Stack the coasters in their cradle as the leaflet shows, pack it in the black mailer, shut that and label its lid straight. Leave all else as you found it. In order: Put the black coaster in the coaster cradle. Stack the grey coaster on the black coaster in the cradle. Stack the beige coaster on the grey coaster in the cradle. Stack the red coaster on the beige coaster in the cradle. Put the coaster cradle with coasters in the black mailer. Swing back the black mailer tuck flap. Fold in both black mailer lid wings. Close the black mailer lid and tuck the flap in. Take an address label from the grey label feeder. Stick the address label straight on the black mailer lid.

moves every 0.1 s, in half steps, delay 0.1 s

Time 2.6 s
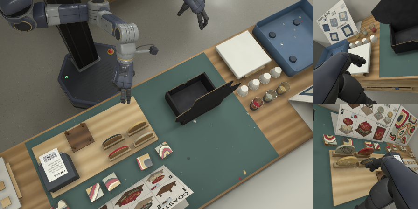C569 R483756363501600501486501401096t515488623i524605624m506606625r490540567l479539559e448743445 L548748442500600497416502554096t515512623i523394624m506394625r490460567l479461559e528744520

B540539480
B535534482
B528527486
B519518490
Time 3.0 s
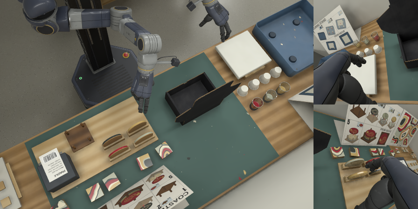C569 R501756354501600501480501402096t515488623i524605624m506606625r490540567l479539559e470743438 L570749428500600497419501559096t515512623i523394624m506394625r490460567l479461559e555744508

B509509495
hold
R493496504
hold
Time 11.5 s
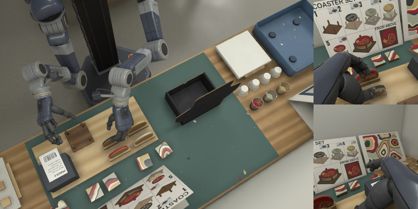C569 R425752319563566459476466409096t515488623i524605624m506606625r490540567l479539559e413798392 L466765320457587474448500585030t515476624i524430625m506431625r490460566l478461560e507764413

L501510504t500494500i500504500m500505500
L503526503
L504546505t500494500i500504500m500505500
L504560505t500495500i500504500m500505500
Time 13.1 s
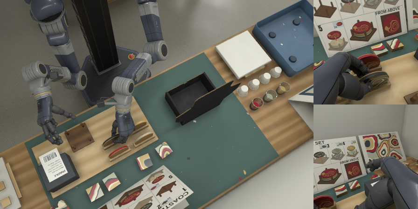C569 R425752319563566459476466409096t515488623i524605624m506606625r490540567l479539559e413798392 L466784320457587474448500585004t515462623i523442624m506443625r490460563l479460557e508774420

R511498507 L501474504r500500497l500500498
R519496509 L501454502499500503500t502483493l500500498
R526496511 L501438502502496506500t501484494i498506498r500499497l500499498
R529496512 L501430504504490513500
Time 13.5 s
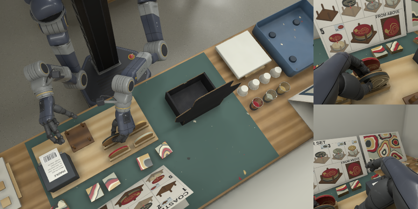C569 R427752319563566459476466409096t515488623i524605624m506606625r490540567l479539559e414799393 L466779320457586474448500585004t515462624i524443624m507443625r490460559l479460554e508772418

R531496511 L502430506504486520500t501485494m499509496r500499498l500499498e500466481
R531496511 L502446508506482525500
R531496513 L505466509507480529500r500499499l500499498
R531496513 L504480511507480529500
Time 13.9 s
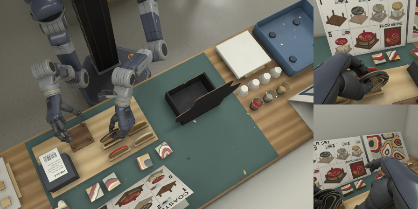C569 R434751321563566459476466409096t515488623i524605624m506606625r490540567l479539559e415799394 L467765320448581472440489579004t516462624i523442625m507443625r490459557l478459552e507766414

R531496511 L505486511507478529500r500499499
R531496511 L505488511507478529500r499499499
R531498511 L504488511507478529500
R531498513 L504488511507478529500
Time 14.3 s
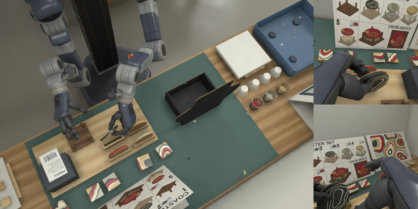C569 R441751323563566459476466409096t515488623i524605624m506606625r490540567l479539559e417799396 L467761322436569467433470568004t516462624i523442625m507443625r490458556l478458551e506767415

R531496513 L504490511507478529500
R531496511 L502490512507478529500
R531496511 L502488512505480530500
R531496511 L502488512505480530500
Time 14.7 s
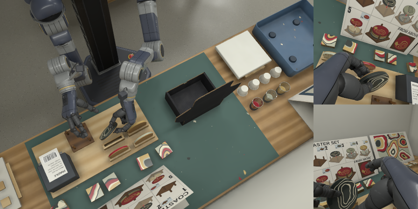C569 R447750325563566459476466409096t515488623i524605624m506606625r490540567l479539559e419799397 L467759324428556459431451553004t516462624i523442625m507443625r490458556l478458551e504769416

R532498509 L504490511506480527500
R533506505 L503492510506486519500
R533516498 L502494506504492513500
R531526491 L499496504
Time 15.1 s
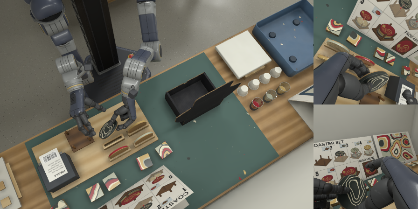C569 R455751327563566459476466409096t515488623i524605624m506606625r490540567l479539559e421800399 L468756325425543451436436541004t516462624i523442625m507443625r490458556l478458551e502771417

R531528486 L499498504499498503500
R524522488
R515514493
R508506498 L501498502
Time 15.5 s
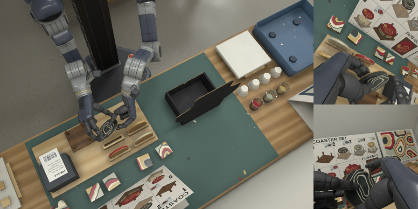C569 R461757323563566459477466409096t515488623i524605624m506606625r490540567l479539559e420801403 L468756325424541449437433540004t516462624i523442625m507443625r490458556l478458551e502772417

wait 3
R499498503
hold
R497496505
Lt500486495i500506498r500499500
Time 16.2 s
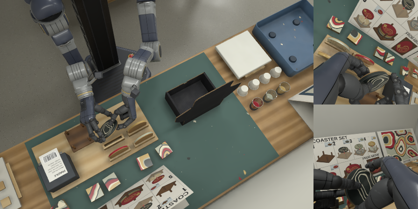C569 R462757323563566459476466409096t515488623i524605624m506606625r490540567l479539559e419802403 L468756325424541449437433540004t516462624i523442625m507443625r490458556l478458551e502772417

hold
hold
R501500502503500501500t500508501i500492501m500492500
R501500502503498501500t500511501m500489500
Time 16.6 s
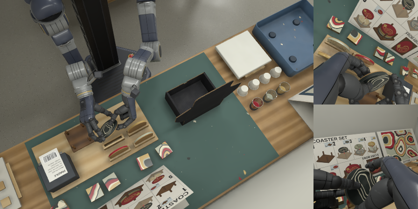C569 R461757323563566459476466409096t515488623i524605624m506606625r490540567l479539559e419802403 L468756325424541449437433540004t515462624i524442625m507443625r490457556l478458551e502772417

R500498500503498501500t500508501i500493501m500495500
R500498500502498499500t500504500i500501500m500495500
R501498502502498499500t500505501i500497501m500498500r500500499
Rt501512502i500494501m500495500r500500497l500501498
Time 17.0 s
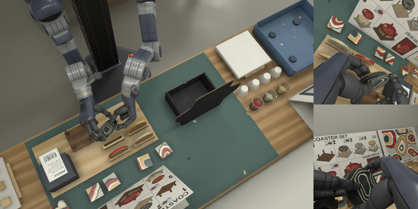C569 R461757323563567461478467408087t515496624i524599625m506598625r490540567l479539559e420801402 L468756325424541449437433540004t515462624i524442625m507443625r490457556l478458551e502772417

Rt501518502i499490501m500492500l501500497
Rt501518501m500491500r500500497l501500497
Rt501519501i499490501m500491500r500500497l501500497
Rr500500497
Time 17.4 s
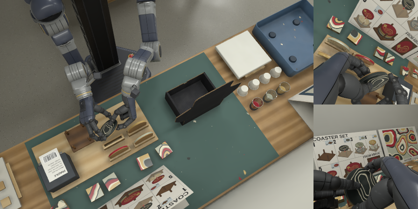C569 R461757323563567462478468408084t515498625i524597625m506597625r490540564l479539557e420801401 L468756325424541449437433540004t515462624i524442625m507443625r490457556l478458551e502772417

R501498504t501518501i500491501r500500497l500500498
Rt501517501r500500497l500500498
R503498503m500492500l500500498
Rt501516501i499492501r500501497l500501498
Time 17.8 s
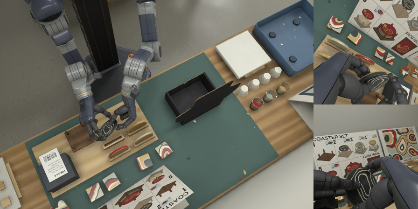C569 R461757323563567462478468408084t515499625i524597625m506597625r490539560l479539554e420801402 L468756325424541449437433540004t515462624i524442625m507443625r490457556l478458551e502772417

Lt500487496i499505499
Rt502515501l500501499
R501500502m500493500r500501499l500501499 L499500503t500493498i499502499m499505498
R501502504t502514501 L499502503t500500499i500500499m500501500
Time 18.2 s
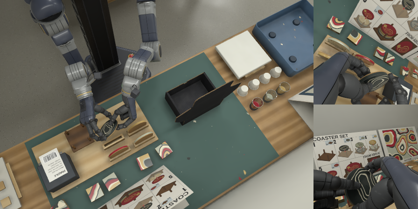C569 R462757323563567462478468408084t515499625i523598625m506597625r490540558l478540552e420801401 L468756325424541449437433540004t515462624i524442625m507443625r490457556l478458551e502772417

R501506504r500501499l500501499 L499506503t500501500i500498500m500499500
R501510504r500501499 L499512503t500502500i500497500m500497500
R498514501 L501512504t500503500i500496500m500496500
R492514496 L504508505t500509500i500492500m500491500r500501502l500501501
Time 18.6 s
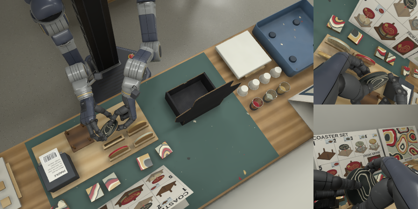C569 R462760323563567462478468408084t515498625i523597625m506597625r490541557l478542551e419802403 L468758325424541449437433540009t515464624i524440625m507441625r490457556l478458551e502773418

R481514493501500502500t500514501i500493501r499501499 L513498509499500498500t500510500i500492501m500491500r500500504l501502505
R469510489499496504500 L523488512499502496500t500508500r500501504l500501504
R462508491501492510500 L529486512497508490500r500502506l501502504
R456504501503488518500 L531490507497514482500t500502500i500499500r500502505l501501504
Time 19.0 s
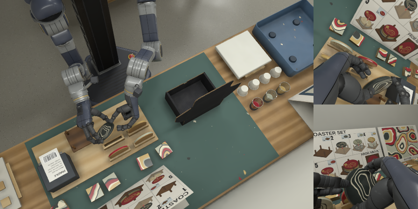C569 R456763321562570464482468407084t515498625i524597625m506597625r490542556l478542551e417802404 L472757327424543451436436542028t515474624i524432625m507431625r490458561l478460555e504774418

R457502509506482525500 L534494500495518476500r500500503l501501504
R456500514506480527500t500513501r500501500 L534498496494520473500r500500502
R457500515507480529500 L534502496493520471500r500500502
R459500517505478530500m501494500 L534502496492520469500l500500501e532486501
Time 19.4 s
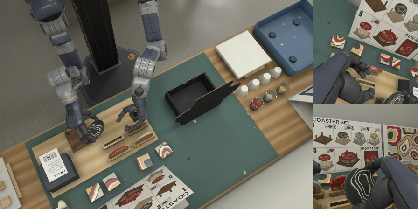C569 R447764323552581474499470405084t515498625i524597625m506597625r490543556l478542551e416800398 L478757327427554458432449553029t515475624i524431625m507431625r490459565l479461559e508771418

R460504514505478530500 L534504496492522469500
R461510510507480529500 L532508496493522471500
R466518504507480529500 L532514496493522471500
R470528499507478529500 L532520496493520471500
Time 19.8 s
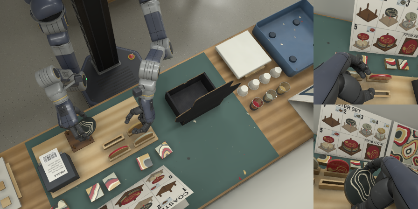C569 R436767326533593487523478405084t515498625i524597625m507597625r490543556l478542551e413796387 L487760325436570468433471568029t515475624i524431625m507431625r490459566l478461559e515769418

R474534496507478529500 L532524494491520471500
R474534496504480528500 L532526496491522471500
R475534495504480528500 L532526496493520471500
R475534495506480527500 L530526497494520473500
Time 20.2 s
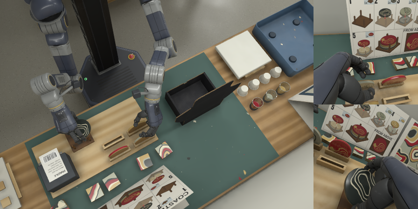C569 R430775325516599495540488409084t515498625i524597625m507597625r490543556l478542551e411795385 L494766324447580472440488579029t515475624i524431625m507431625r490459566l478461559e518770420

R478528496505484524500 L525522499495518476500
R485518498503488516500 L517514501495512485500
R494508500500494508500 L511506501497506490500
R499502503499498504500
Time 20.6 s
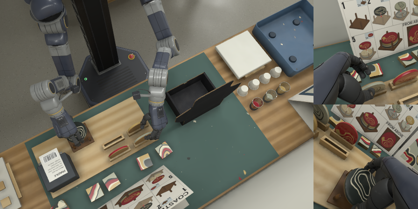C569 R426780324501600499551499414084t515498625i524597625m507597625r490543556l478542551e408794384 L499771323457586474448499585029t515475624i524431625m507431625r490459566l478461559e521771423

hold
hold
hold
R501504502 L499508504t500496500i500505500m499505500
R498512501 L499518504
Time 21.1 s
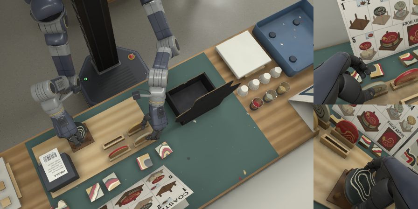C569 R426781324500600499552499414084t515498625i524597625m507597625r490543556l478542551e408794384 L499771323457587474448500586029t515475624i524431625m507431625r490459566l478461559e521771423

R498520501 L501530504i500505500m500505500
R500528500499500498500 L501538502t500497500i500505500m500505500
R501536502 L501544502t500497500i500505500m500505500
R501540502 L501542502t500497500i500505500m500505500
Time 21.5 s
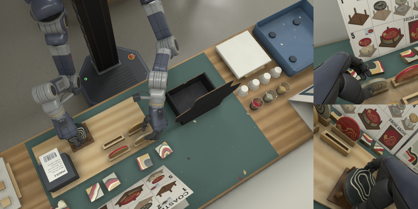C569 R425785323501600499552499414084t515498625i524597625m507597625r490543556l478542551e407797388 L499777323457587474448500586019t515471624i524437625m506437625r490459566l478461559e521775425

R501540502 L501532504t500497500i500505500m500505500
R501536504 L501518504t500497500i500504500
R501524504 L501508502t500496500
R501512502 Lm500501500
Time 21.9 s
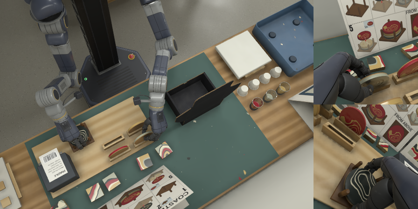C569 R426794323501600499552499414084t515498625i524597625m507597625r490543556l478542551e407800395 L499784323457587474448500586010t515468624i524443626m506443626r490459566l478461559e520778427

Lt500496501
R499500503 Lt500497499i499503499m500503499
Rt500512501 Lt501491497i499506498m500506497r500500498l501499498
Lt501488495i498508497m499508496r500500497
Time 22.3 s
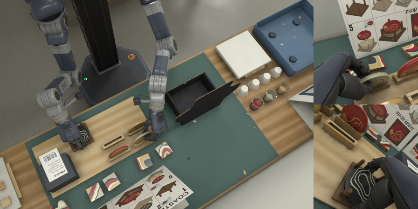C569 R426796323501600499552498414084t515498625i524597625m507597625r490543556l478542551e407801397 L499785323457587474448500586006t515465625i524444626m506443626r490459566l478461559e520778428

Rt500509501i499495501m499496501 L499496503t501491497i499506498m499505497l501499497
Rt500503500i500498500m500499500 L499488503t501491497i499506498m500506498r500500497
Rt500499500i500501500m500501500 L499474504t501490497m500506498r500500497l500500498
R501496502t500498500i500502500m500502500 L499454504499498503500t501489497i499507498l500500498
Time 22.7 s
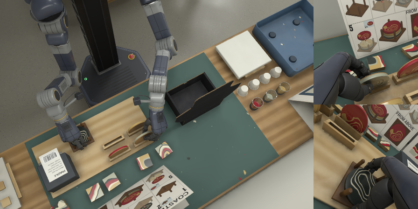C569 R426796323501600499552499414086t515497624i524598625m506598625r490543556l478542551e407801397 L499784323457587474448500586005t515465624i524445625m506445625r490459562l479460556e520778427

R501488502t500497500i500503500m500503500 L501438502502496506500i499506498r500500497l500500498e510468478
R501468504499502498500t500497500i500504500m500504500 L497428503504492513500t501490497l500499498e508460472
R503450503498506494500t500493499i500504500m500507500r500498503l500499504 L493430504504486520500t501491497i499504498m500504498r500499497l500499498
R508438504496510487500i500504499r500497504l500499503 L480446504506482525500t501492498i499503499r500499497l500499498
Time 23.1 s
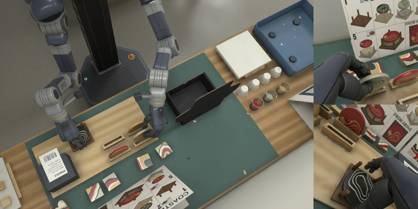C569 R426792323502600499550498414094t515493624i524602625m506601625r490543556l478542551e407800394 L498770323452584474444494583005t515465624i524446625m506445625r490459559l478460554e521772423

R510434505494514479500t500496499i500503499r500498507l501498506 L470466505507480529500t501493498m500503499l500499498
R513436507494518475500l500500503 L463480507507478529500r500499499
R513438507494520473500i500503499r500499503l500500503 L458486507507478529500t500494498
R514438506493522471500r500500502l500500502 L456488507507478529500r500499501l501500501
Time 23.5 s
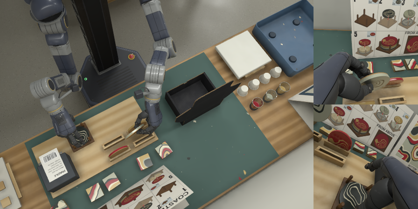C569 R429778324518598493539487409096t515488623i524603625m506606625r490540563l478540556e409797389 L491763324440574469435477572005t515465624i524445626m507444626r490458557l478458551e518769419

R514440506493522471500r500500502 L458488507507478529500t500495499i499503499r500500501
R517442507493520471500r500500502 L458488507508478531500r500500502l501501502
R521446508493520471500l501500501 L456488507508480531500t501494498
R533454511493522471500r500500501 L456488507507480529500t501494498m500502499
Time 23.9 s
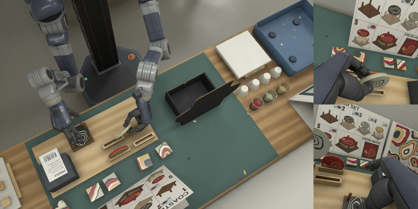C569 R433765324537591483519475405096t515488623i524605625m506606625r490540565l478540558e412795386 L481760324430561462431457559006t515466625i524445626m507445626r490458558l479459553e511770418

R541462512493522471500 L457488509507478529500t501495498
R548468514493520471500l500499501 L459488509505478530500
R553470515494520473500 L460488506506480527500t501493498m499503498
R555472514494520473500 L468492506504486520500t501491498i499504499m499504498r500500499l500500499
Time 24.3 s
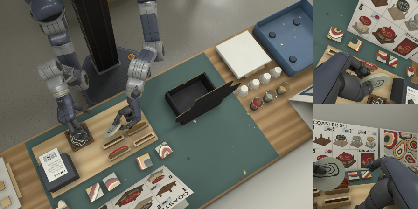C569 R443756326553580471497468405096t515488623i524605625m506606625r490540566l479539559e416797390 L471757325425546453434440545006t515466624i524445626m507445625r490458559l479459553e505771417

R554476513492520473500 L481494506502492512500t501490497r500500498l500499499
R550488507494516479500 L493496504502496506500t501490497i499505498m500504498l500499498
R546502498495510485500 Lr499499498
R541518490498506492500 Lt500492498
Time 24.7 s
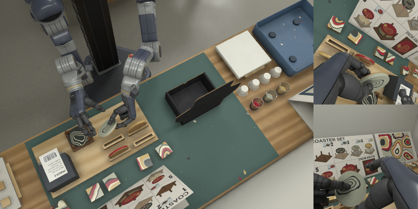C569 R455752327561568460479466409096t515488623i524605625m506606625r490540566l478539560e420799397 L467756326424542449437433540005t516465624i524445626m506445625r490458557l478458552e502772417

R533526486 Lm500504499
R524522488
R515514493 Li499504499
R508506498 Lt501492498
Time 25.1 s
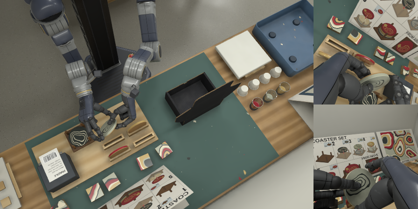C569 R461757323562567459476466409096t515488623i524605625m506606625r490540566l478539560e419802403 L467756326424542450437433540005t515465624i524445626m507445626r490457557l478458551e502772417

Lt501493498i499503499m499503498
Lt501495499r500500501l500500501
Lt500496499i500503499m500502499r500501502l500501502
Rt500504501i500495501m500496500
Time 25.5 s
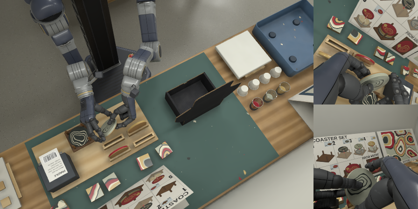C569 R462758323562567459476466409096t515488623i524605625m506606625r490540566l478539560e419802403 L467756326424542450437433540005t515465624i523445626m506445625r490457557l478458552e502772417

Rt500511501i500494501m500489500 Lr500501502l501501502
R499496504t500510501i500496500 Li499502499
R499494504t500506500i500504499m500495500 Lr500500501
R499496504t500506501i500502499m500499500 Lr500500501
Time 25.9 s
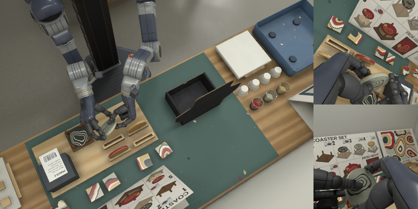C569 R461757323562567459476466409088t515495624i524599626m506597625r490540566l478539560e419802403 L467756326424542450437433540006t515466625i524445626m507445625r490458559l478460554e502772417

R499496504t501519502i499494501m500492500r500501498l501501498 Lm499501499l500500501
Rt501530501i499487503m500485500r500500497
Rt501528501l501500497 Lt500495498i500503499m500502499
Rt501527500i500488502m500483499r500500497l501500497 Lt500494498l501500500
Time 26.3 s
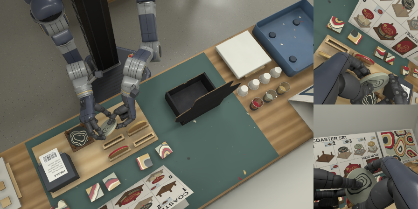C569 R461757324562567459476466409084t515499625i523599626m506597625r490540564l479540558e419802403 L467756326424542450437433540006t515465624i524444626m506444625r490458560l478460555e502772417

Rt502529499i499487502m500483499r500500497 Lt500495498
R501502502t502531499i499487502m500482499r500500497l500500498 L499502503t500498500i499501500m499501500l500500499
R501504502r500500497l500500498 L499506503t500501500i499499500m499499500l499500500
R499508503t502529499i499488502m500483499l500500498 L501510502t500502500i499498500m499497500
